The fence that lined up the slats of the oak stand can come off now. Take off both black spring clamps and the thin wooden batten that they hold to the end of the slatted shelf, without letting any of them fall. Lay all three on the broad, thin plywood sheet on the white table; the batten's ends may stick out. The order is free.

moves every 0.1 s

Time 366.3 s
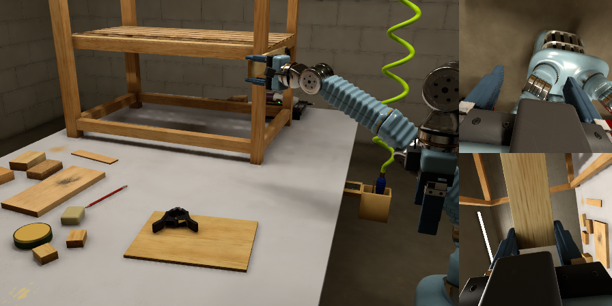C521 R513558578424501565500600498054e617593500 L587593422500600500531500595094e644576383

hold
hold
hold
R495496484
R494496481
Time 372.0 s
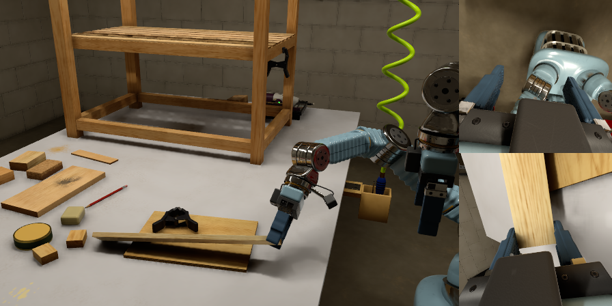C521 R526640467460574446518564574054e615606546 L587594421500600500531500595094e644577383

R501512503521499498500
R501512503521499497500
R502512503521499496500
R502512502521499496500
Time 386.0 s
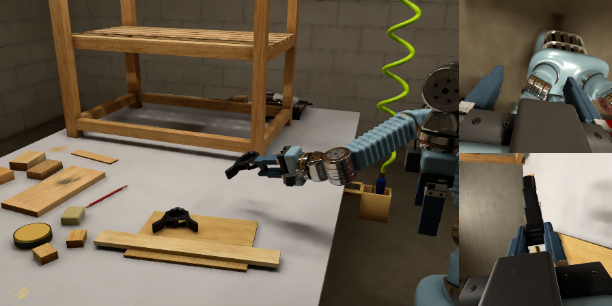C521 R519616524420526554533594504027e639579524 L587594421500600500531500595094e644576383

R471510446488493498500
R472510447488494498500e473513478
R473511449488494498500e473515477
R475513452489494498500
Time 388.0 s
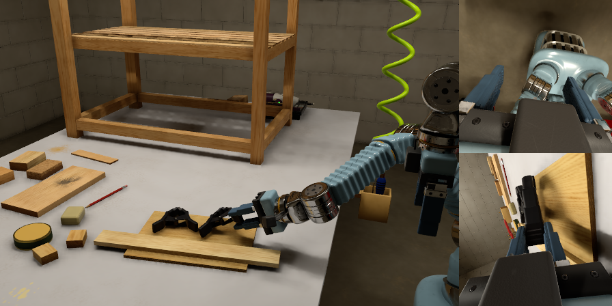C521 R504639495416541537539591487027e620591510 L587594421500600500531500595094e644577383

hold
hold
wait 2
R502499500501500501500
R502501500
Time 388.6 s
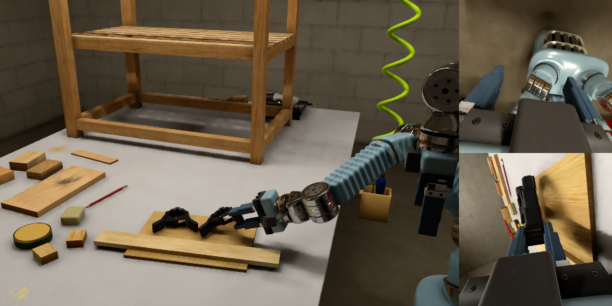C521 R504639496416541537539591487027e620590511 L587594421500600500531500595094e644577383

R502502500501500500510
R501502501500500499505
R500503501500500498519
R500501501498500494500
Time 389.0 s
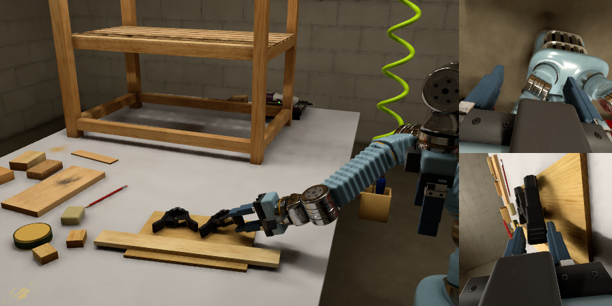C521 R504640496417541537539591488042e620591510 L587594421500600500531500595094e644577383

R500501501497500490515
R501501503496500486500
R503502502495500485500
R511501502496500489503
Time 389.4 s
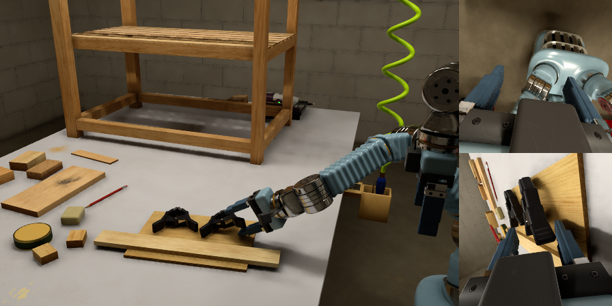C521 R504641496425555535553583484057e618592512 L587594421500600500531500595094e644577383

R519498501498500493500
R525490501499500497500
R525481501499500499507
R520468500
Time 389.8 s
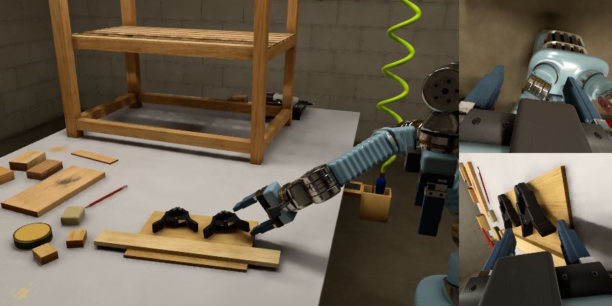C521 R512639497428561534558579482067e623588515 L587594421500600500531500595094e644577383

R513455500500500500509
R507446500
R505445501500500500504
R504455500
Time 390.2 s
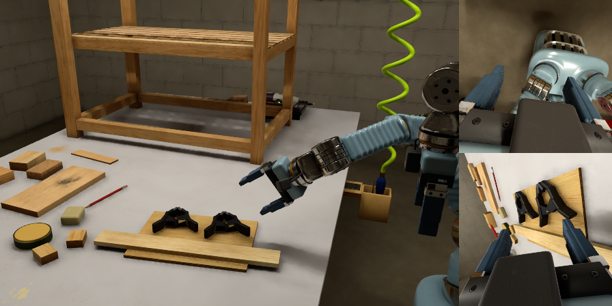C521 R515623496428561533558579482081e627585516 L587594421500600500531500595094e644577383

R503466501
R502482500
R501492501
hold
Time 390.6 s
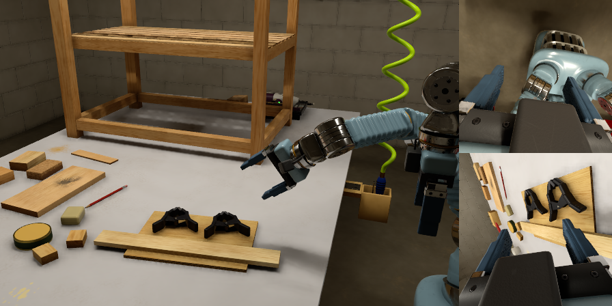C521 R516612496428561533559579482080e628585516 L587594421500600500531500595094e644577383

hold
hold
hold
hold
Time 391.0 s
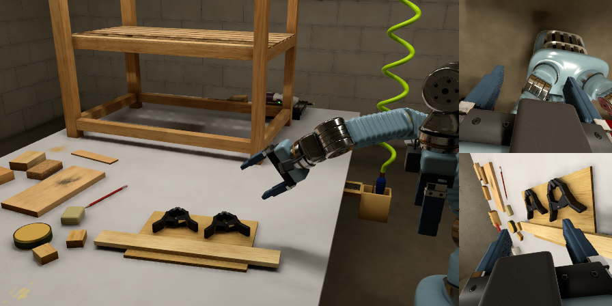C521 R516612497428561533558579482080e628585516 L587594421500600500531500595094e644577383

hold
hold
hold
hold
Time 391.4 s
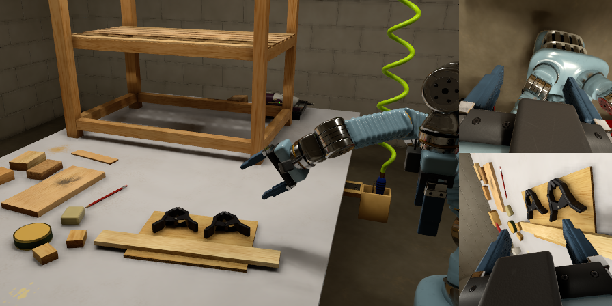C521 R516612497428561533558579482080e628585516 L587594421500600500531500595094e644577383

done
